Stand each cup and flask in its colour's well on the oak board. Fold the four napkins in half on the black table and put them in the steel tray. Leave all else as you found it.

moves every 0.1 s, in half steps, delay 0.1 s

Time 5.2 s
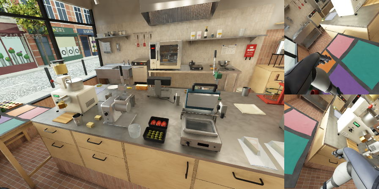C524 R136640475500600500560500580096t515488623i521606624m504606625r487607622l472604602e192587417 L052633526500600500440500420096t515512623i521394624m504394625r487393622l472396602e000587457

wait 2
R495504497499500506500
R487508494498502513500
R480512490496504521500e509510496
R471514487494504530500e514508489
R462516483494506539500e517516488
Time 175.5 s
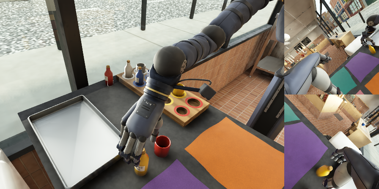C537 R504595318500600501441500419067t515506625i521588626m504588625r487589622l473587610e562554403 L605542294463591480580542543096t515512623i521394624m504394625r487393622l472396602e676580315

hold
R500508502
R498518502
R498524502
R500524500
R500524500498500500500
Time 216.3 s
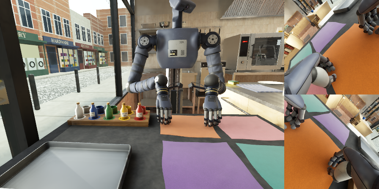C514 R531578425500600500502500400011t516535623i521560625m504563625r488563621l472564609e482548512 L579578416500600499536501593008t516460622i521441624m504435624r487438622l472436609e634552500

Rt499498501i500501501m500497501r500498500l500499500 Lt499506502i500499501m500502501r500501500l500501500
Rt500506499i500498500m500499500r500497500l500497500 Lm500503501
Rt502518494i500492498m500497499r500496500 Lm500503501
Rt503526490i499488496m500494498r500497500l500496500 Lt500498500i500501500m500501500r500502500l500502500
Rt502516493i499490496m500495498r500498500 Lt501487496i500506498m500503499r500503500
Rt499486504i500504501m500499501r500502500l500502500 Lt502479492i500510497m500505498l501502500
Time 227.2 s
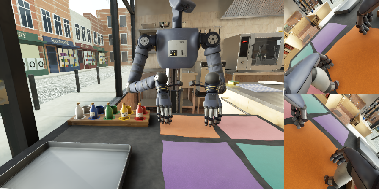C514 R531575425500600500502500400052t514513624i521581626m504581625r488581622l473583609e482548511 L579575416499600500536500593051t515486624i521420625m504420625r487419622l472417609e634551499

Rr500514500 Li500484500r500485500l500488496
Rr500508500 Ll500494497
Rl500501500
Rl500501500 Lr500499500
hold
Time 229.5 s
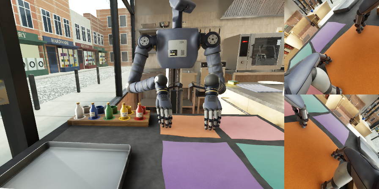C514 R530578425500600499502499400083t515498625i521596626m504598625r488594622l473595607e482548512 L579578416500600500536500593085t515503624i521403625m504402625r487403622l472403606e634552500

Rt500514501i500495501r500498500l500499501 Lm500502501
Rt500507500i500499500m500497500r500498500l500499501
Rt500502499r500497500l500497501 Lm500503500
Rr500498500l500498501 Lt500497500i500502500m500501500r500506500l500504502
Rt500498500i500503499m500501500r500501500l500501500 Lt500490501i500505501m500502500
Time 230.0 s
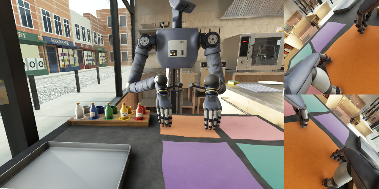C514 R531577425500600500502500400070t515506625i521590626m504593625r488590622l473591608e482548512 L579578416500600500536500593084t515503624i521404625m504402625r487403622l473403606e634552500

Rt500493500i500505499m500502500r500505500l500504498 Lt500499500i500501500m500503500r500500499l499500500
Rt500492500r500505500l500504498 Lm500504500r500497500l500498499
Rt500492499m500502500 Lt500504500
Rt500492499 Lt500504500m500504501
Rt500501500i500498500m500498500r500494500l499498501 Lt500497500i500502500m500502500r500506500l500502501
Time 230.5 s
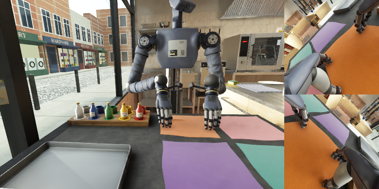C514 R530578425500600500502500400079t515500625i521594625m504593625r488595622l473592608e482548512 L579578416500600500536500593081t515501625i521405625m504403625r487404622l473406607e634552500

Rt501511501i500495501m500496501 Lt501486501i500507501m500504501
Rt501520501i500491501m500494501 Lt501475499i500512501m500507500
Rt501521500i500491501m500493500r500498500 Lt501473498i500513500m500509500l500501500
Rt501515500i500495500r500498500l500499500 Lt501483499i500508500m500508500r500503500l500503501
Rt500508499r500496500l500497500 Lt500492499i500509499m500510500r500510500l500510501
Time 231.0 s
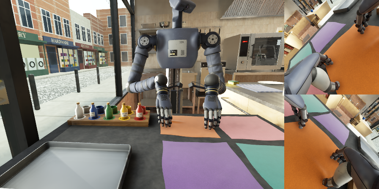C514 R531577425500600500502500400061t515511625i521586627m504588625r488589622l472590609e482548512 L579578417500600500536500593049t516477624i521416626m504410625r487410622l473409608e634552500

Rt500503499i500497499m500497500r500494500l500495500 Lt500499499i500509499m500510500r500513500l500512501
Rt500502499i500498499l500498500 Lt500501499i500507499l499507500
Rt500499500i500500499m500500501r499500500 Lt500507501i500499500m500503500r500501500l499500500
Rt500494500i500504500m500504500r500506500l500504500 Lt499516501i500490500m500496500r500491500l500494500
Rt500491500i500506500m500506500r500509500l501504500 Lt499521501i500486500m500492500r500486500l500488499
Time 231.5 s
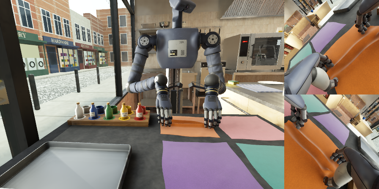C514 R530577425500600500502500400059t515512625i521585625m504586625r487584622l472587609e482548512 L579578416500600500536500593044t516478624i521422625m504417625r487422622l472419610e634552500

Rt500490500i500505500l500505499 Lt500519500i500488500m500492500r500489500l501492499
Rt500489500m500505501l500503499 Lt500516499i500494500m500492500
Rt500490499 Lt500511499m500493500l500498499
Rt500492499 Lt500502500m500492501
Rt500499500m500503500 Lt500497501
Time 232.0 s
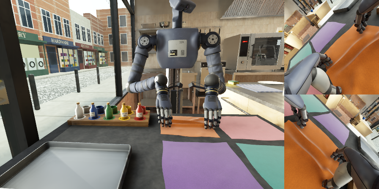C514 R530577425500600500502500400076t515500624i521591625m504591625r487592622l472593608e482548512 L579578417500600500536500593078t515502624i521409625m504410624r487409622l472408608e634552500

Rt500502500 Lm499494501l500499500
Rt500505500i500499500m499500500r500498500l500499500 Lt500495500i500502500m500499501r500501500l500501501
Rt500512501i500494500m500497500r500493500l500494501 Lt500493500i500504500m500502500r500506500l500506502
Rt501522500i500487500m500493500r500493500l500494501 Lt501482500i500510500m500505500
Rt501525499i500486500m500491500r500494500l500495501 Lt501474498i500515499m500509499r500506500l500506501
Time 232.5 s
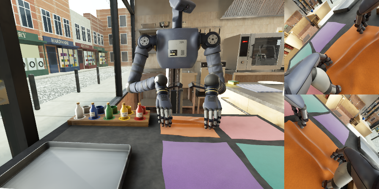C514 R531577425500600499502499400069t515504625i521587625m504590625r487587622l472589609e482548512 L579578417500600500536500593068t515494624i521412625m504410625r487412622l472411609e634552500

Rt501518499i500493500r500495500l500496500 Lt501483499i500510500m500509500r500505500l500505500
Ri500495500m500493500r500492500l500492500 Li500506500m500509500r500509500l500508500
Ri500496500m500493500r500491500 Lt500497499i500504500m500507500r500510500l500507500
Rt500501500i500500499m500497500r500497500l500497501 Lt499503500i500499500m500503500r500504500l500503500
Rt500492500i500508500m500505500r500506500l500505501 Lt499512501i500492500m500496500r500494500l500494500
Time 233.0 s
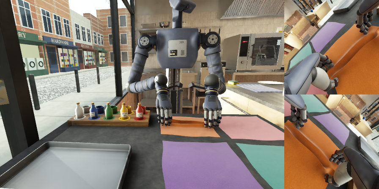C514 R530577425500600500502500400041t516520624i521575625m504578625r487576622l472579609e482548512 L579578416500600500536500593037t516475623i521426625m504421625r487424622l472422610e634552500

Rt499486500i500513500m500509500r500512500l501508500 Lt499517501i500487500m500492500r500488500l501491500
Rt499485500m500509500l500509499 Lt500515500i500488500m500492500r500489499
Rt499486500i500506500m500508500 L500504500t500513500i500491500m500493501
Rt500488500i500503500 Lt500511500i500497500m500494501l500497499
Rt500490500i500501500m500504501r500501500 Lt500506500
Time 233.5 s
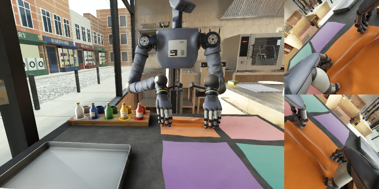C514 R530578425500600500502500400065t515508624i521587625m504587625r487588622l472590609e482548512 L579578416500600500536500593066t515494624i521412625m504415625r487412621l473413610e634552500

Rm500503501 Lt500499500m499494501
Rt500506500i500497500m500500501r500495500l500494500 Lt500495500i500502500m500500501r500507500l500506500
Rt501520499i500491500m500496500 Lt501485500i500507500m500503500
Rt501531497i500486499m500493499 Lt500496500i500503500m500501500r500503500l500502500
Rt502530496i500486499m500491499r500496500l500498500 Lt500489500i500507500m500504500r500504500l500503500
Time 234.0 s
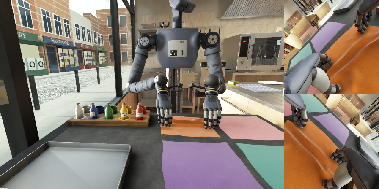C514 R530577425500600500502500400058t515511624i521582625m504587625r487584622l472584609e482548512 L579578417500600500536500593060t515490624i521416625m504415625r487417621l473416609e634552500

Rt501518497m500490499r500492500l500494500 Lt501485499i500508500m500507500r500505500l500504500
Rt500504499i500493499m500491500r500489500l500490500 Lt500489499i500506500m500506500
Rt499496502i500494500r500490500l500490500 Lt500494499i500504500m500506500r500505500l500505500
Rt499494502i500497500r500495500l500495500 Lt500501500i500501500m500504500r500503500l500503500
Rt499489502i500503501m500504501r500504500l500504501 Lt500505500i500498500m500501500r500498501l500498500
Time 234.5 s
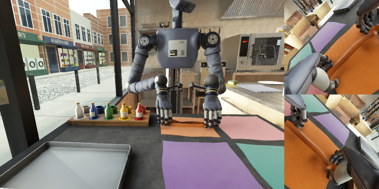C514 R530578424500600499502499400027t516530622i521572625m504573624r487571622l472573609e482548512 L579578416500600500536500593044t515479624i521423625m504419625r487424621l473422609e634552500

Rt499483501i500510500m500510501r500512500l500512500 Lt500509501i500494500m500497500r500492500l500492500
Rt500482501i500512500m500510501r500513500l501510500 Lt500510500i500493500m500496500r500492500l500494500
Rt500484501i500512501m500509501l501507499 Lt500508500i500494500l500497500
Rt500486500i500505500m500507500l500504500 Lt500507500i500496500l500497500
Rt500489500i500501500m500507500 Li500496500m500497501
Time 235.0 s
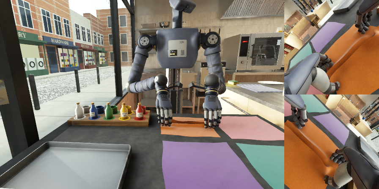C514 R530577425500600500502500400056t515513624i521585626m504582625r487584622l473585609e482548512 L579578417500600500536500593058t515490624i521417625m504417625r487416621l472415609e634552500

Rt500492500i500499500 Lt500501500l500499500
Rm500504501 Lm500497501
Rt500501500m500502501r500498500l500498500 Li500500501
Rt501515500i500494500m500497500r500495500l500495500 Lt500499500i500502500m500496501
Rt501526498i500488499m500494500
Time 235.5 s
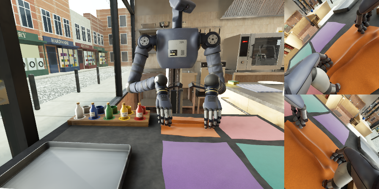C514 R530577425500600499502499400065t515505624i521585626m504586625r487584622l473585610e482548512 L579578417500600500536500593061t515492624i521414626m504417625r487416621l472413609e634552500

Rt502531495i499486498m500491499 Lm500496501
Rt501523496i500489498m500491499r500495500l500495500
Rt500507499i500494500m500490500r500491500l500491500
Rt499497502m500491500r500490500l500490500
Rt499494502r500492500l500492500 Lm500495501
